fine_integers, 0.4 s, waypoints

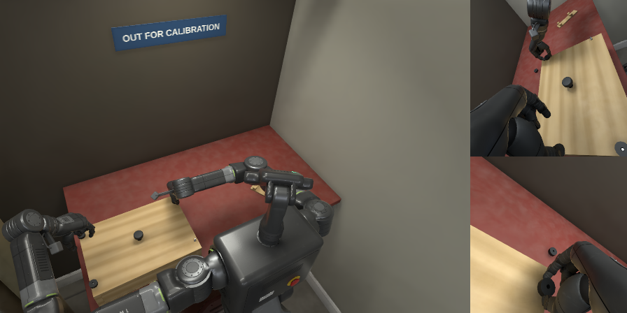R 470 121 959, 1 0 -100, 99 -10 1, 9, tips 6 30 123, 17 63 125, 7 45 63, -10 43 56, -22 42 51. L 337 480 1102, 0 0 -100, -41 91 0, 28, tips 15 -17 124, 15 -77 126, 7 -43 74, -10 -40 66, -22 -39 60. Base. Camera -318 369 2026, 59 -41 -69, -49 -87 9
47025,12133,95928,23325,20994,88,908,550,2990,12306,1712,6285,12508,688,4511,6262,-992,4271,5572,-2192,4180,5122,33725,47962,110213,6614,-30670,-37,2787,1544,-1715,12429,1458,-7676,12555,651,-4328,7402,-963,-4018,6566,-2165,-3883,5965,0,0,0

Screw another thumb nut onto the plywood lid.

46970,11965,95939,23500,20788,23,1407,668,2597,12309,1749,6645,12538,685,4437,6344,-1005,4261,5579,-2123,4082,5188,33729,47942,110224,6577,-30688,-20,2861,1567,-1744,12450,1459,-7664,12557,652,-4316,7371,-965,-4027,6575,-2149,-3883,5969,-33,5,-1
